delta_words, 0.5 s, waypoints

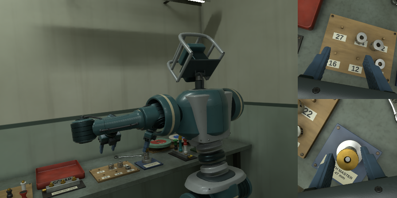R -47 419 1360, -33 94 8, 26 1 97, 46. L -255 356 1183, -29 84 46, 84 0 53, 58. Base. Camera 1365, 0 7 100, 100 6 0

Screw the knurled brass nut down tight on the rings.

R right 2 down 1 away 1 tipnear 5 tipright 19 L right 0 B500500500
